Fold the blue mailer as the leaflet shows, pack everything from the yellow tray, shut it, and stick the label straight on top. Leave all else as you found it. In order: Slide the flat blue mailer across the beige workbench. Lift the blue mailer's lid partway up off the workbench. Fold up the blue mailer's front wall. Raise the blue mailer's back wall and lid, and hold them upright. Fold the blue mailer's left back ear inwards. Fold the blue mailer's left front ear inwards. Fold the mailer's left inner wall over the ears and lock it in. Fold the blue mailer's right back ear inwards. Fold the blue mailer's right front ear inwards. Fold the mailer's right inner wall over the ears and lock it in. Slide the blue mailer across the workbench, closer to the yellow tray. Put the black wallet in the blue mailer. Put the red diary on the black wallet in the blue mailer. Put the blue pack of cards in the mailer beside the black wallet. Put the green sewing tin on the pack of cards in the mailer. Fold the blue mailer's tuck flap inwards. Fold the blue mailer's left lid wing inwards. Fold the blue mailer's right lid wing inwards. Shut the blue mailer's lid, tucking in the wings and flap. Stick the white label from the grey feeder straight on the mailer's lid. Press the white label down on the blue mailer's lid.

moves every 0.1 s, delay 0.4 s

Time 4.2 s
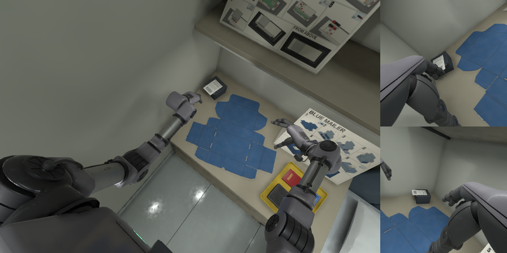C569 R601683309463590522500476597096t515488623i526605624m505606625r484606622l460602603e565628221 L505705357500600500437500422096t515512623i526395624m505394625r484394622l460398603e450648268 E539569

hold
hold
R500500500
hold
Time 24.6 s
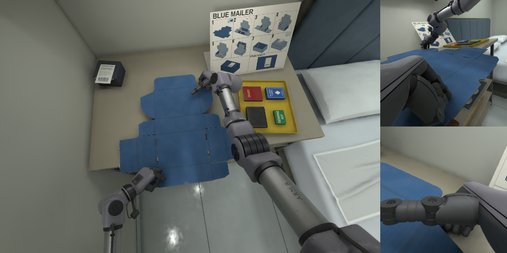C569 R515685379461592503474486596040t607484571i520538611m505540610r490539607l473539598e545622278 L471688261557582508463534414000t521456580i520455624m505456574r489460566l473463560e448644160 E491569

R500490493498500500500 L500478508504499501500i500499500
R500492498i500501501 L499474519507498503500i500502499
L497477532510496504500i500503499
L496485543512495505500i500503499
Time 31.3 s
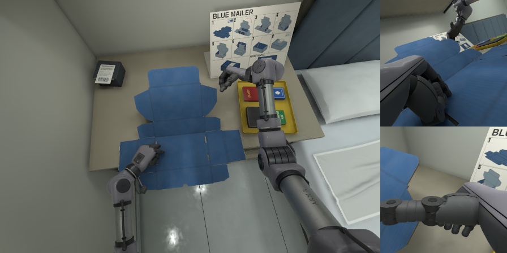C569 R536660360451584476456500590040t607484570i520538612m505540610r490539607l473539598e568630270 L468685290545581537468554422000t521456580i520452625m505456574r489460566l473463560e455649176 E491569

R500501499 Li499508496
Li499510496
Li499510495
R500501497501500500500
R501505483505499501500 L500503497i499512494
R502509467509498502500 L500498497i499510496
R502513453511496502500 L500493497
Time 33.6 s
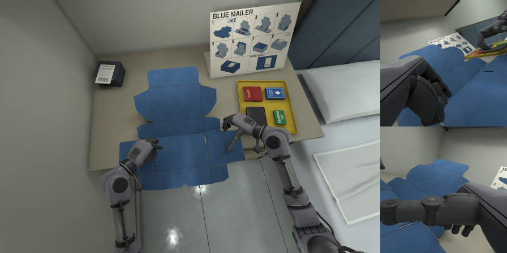C569 R538672314444583507446458573040t607484570i520538612m505540610r490539607l473539598e593646214 L468672292545582536467553422000t521456580i520453625m505456574r489460566l473463560e458650179 E491569

R500485500e499483500 L500485500e499483500
R500492500e500490500 L500492500e500490500
hold
hold
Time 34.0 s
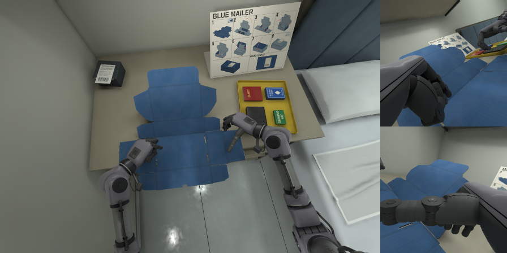C569 R538671314444583507446458573040t607484570i520538612m505540610r490539607l473539598e593646214 L468671292545582536467553422000t521456580i520453625m505456574r489460566l473463560e458650179 E491569

hold
hold
B499500500
B490501499
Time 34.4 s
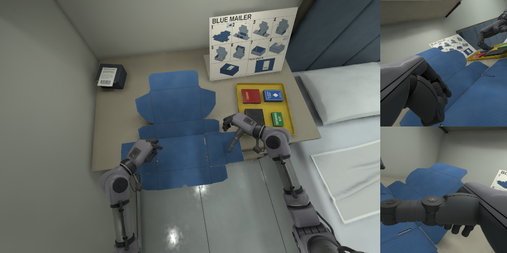C569 R538672314444583507446458573040t607484570i520538611m505540610r490539607l473539598e593646214 L468672292545582536467553422000t521456580i520453625m505456574r489460566l473463560e457650179 E491569

B475503496
B459506494
B448507492
L500501497 B442508492
B439508491
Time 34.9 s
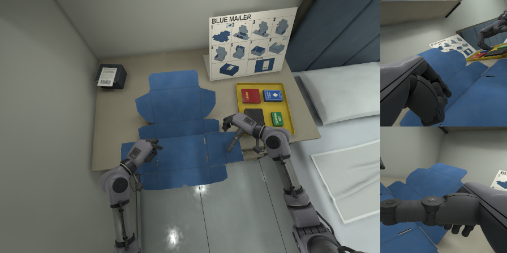C569 R538672314444583507446458573040t607484570i520538612m505540610r490539607l473539598e593646215 L468672293545582537467553422000t521456580i520453625m505456574r489460566l473463560e458650179 E491569

B444508492
B451507493
B464505495
B480503497
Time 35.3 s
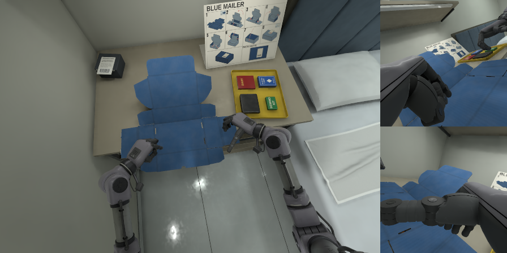C569 R538672314444583507446458573040t607484570i520538612m505540610r490539607l473539598e593646218 L468672292545582536467553422000t521456580i520453625m505456574r489460566l473463560e458650182 E491569

hold
hold
hold
hold
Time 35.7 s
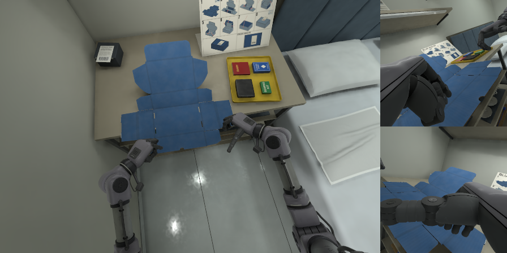C569 R538672313444583507446458573040t607484570i520538612m505540610r490539607l473539598e593646216 L468672291545582536467553422000t521456580i520453625m505456574r489460566l473463560e458650180 E491569

hold
hold
hold
hold
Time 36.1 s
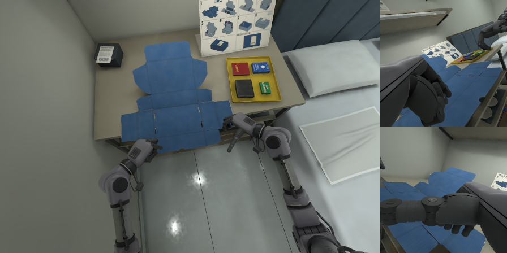C569 R538672314444583507446458573040t607484570i520538612m505540610r490539607l473539598e593646214 L468672292545582537467553422000t521456580i520453625m505456574r489460566l473463560e458650179 E491569

hold
Rt498498502i500503503m500500499
Rt485495518i501517511m500499496r500498497l500500499
Rt456495540i503537516m500498482r500495485l501496493
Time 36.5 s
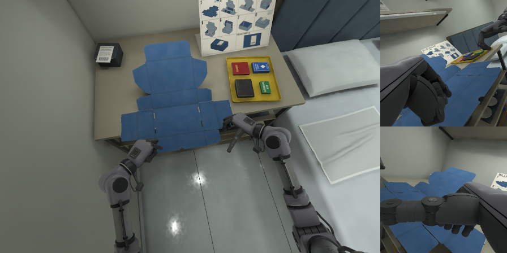C569 R538672314444583507446458573040t607484570i520538612m505540610r490539607l473539598e593646214 L468672292545582536467553422000t521456580i520453625m505456574r489460566l473463560e458650179 E491569

Rt426502546i505553511m500501471r500497471l501493479
Rt424509534i504547503m500504472r499503466l500495471
Ri503532497m500504485r499504478l499501472
hold
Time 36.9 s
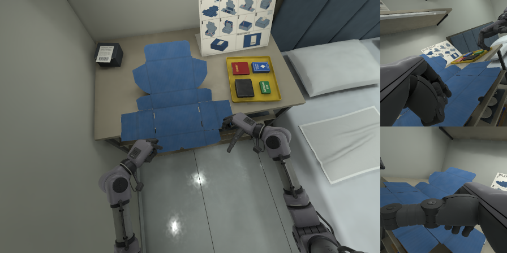C569 R538672314444583507446458573048t598480581i521548619m505539607r490538605l473539597e593646214 L468672292545582536467553422000t521456580i520453625m505456574r489460566l473463560e458650179 E491569

Rm500502497r500502496
Rl500502497
hold
hold
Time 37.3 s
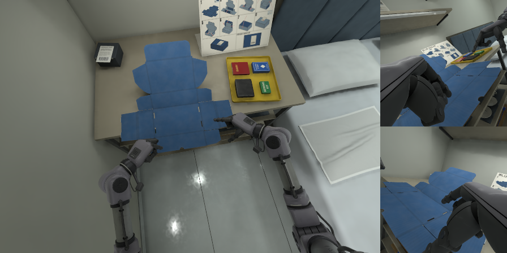C569 R538672314444583507446458573071t518486623i526602625m505542577r489538569l474534565e593646214 L468672292545582536467553422000t521456580i520453625m505456574r489460566l473463560e458650179 E491569

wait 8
R491507488503500502500 L500503512501506501500
R482515475506500504500 L501506525501512501500
R474522466508499506500 L500508535502516502500
R473523465510499506500 L501508536502517502500
R473524462510499506500 L502509538502518502500
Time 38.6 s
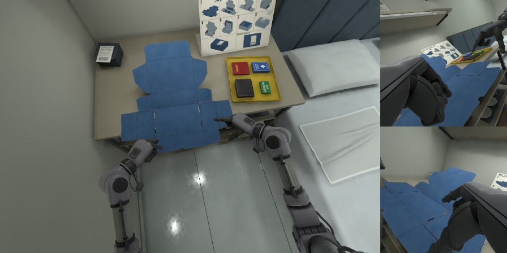C569 R538672314444583507446458573071t515488623i526603625m505544574r489540566l473537560e593646214 L468672292545582536467553422000t521456580i520453625m505456574r489460566l473463560e458650179 E491569

R473524462510500507500 L502509538502518502500
R472524462509499507500 L501509539502518503500
R472526464509499507500 L502508539502518503500
R475531471508499506500 L502508538502518502500
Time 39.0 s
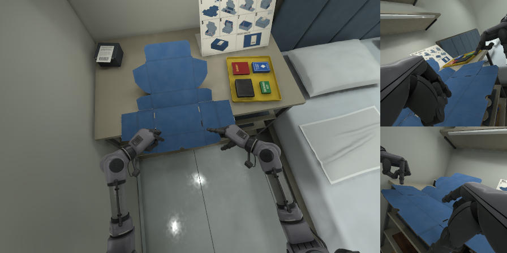C569 R529679302439578515449447567071t515488623i526603625m505544574r489540566l473537560e585647201 L469675304550582529451554431000t521456580i520453625m505456574r489460566l473463560e449652196 E491569

R478538480507499505500 L502509536502517502500
R482544491505499504500 L501512532502514502500
R485545501504499503500 L501516524501511502500
R489535512 L501519512
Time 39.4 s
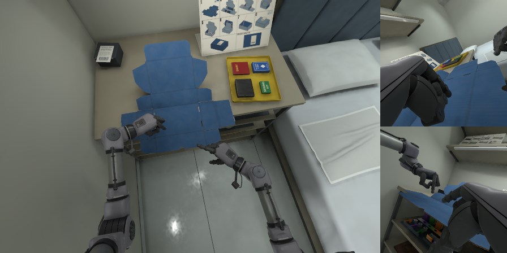C569 R517689287432569525454434559071t515488623i526603625m505544574r489540566l473537560e576646188 L470679319553583518433554448000t521456580i520453625m505456574r489460566l473463560e443648222 E491569

R492522520501499501500 L501519503500502501500
R495511525 L500520499
R496504524 L500517499
R497500516500500499500 L499510500
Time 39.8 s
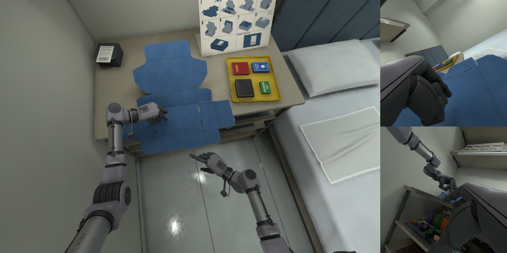C569 R509706282428563530458426553071t515488623i526603625m505544574r489540566l473537560e570649192 L470684332554584509423553465000t521456580i520453625m505456574r489460566l473463560e441636246 E491569

L499507499
R501500499
Li500503499
Li500504499
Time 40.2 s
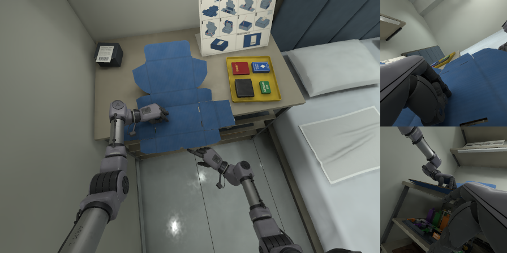C569 R506712291427562530459425552071t515488623i526603625m505544574r489540566l473537560e567651205 L471690333554584508422553467000t521456580i520453625m505456574r489460566l473463560e440632252 E491569

hold
R502500499 Li500504498
Li500505498
hold
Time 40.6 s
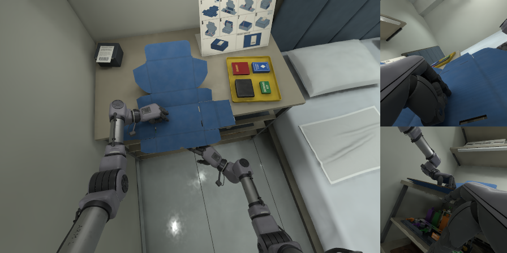C569 R506712293428562530458426552071t515488623i526603625m505544574r489540566l473537560e566652206 L470691333554584508422553467000t521456580i521451625m505456574r489460566l473463560e440631252 E491569

L501507498i499508497
Li499509497
R501500500
Li499506498
R500489499
R500475498499501499500
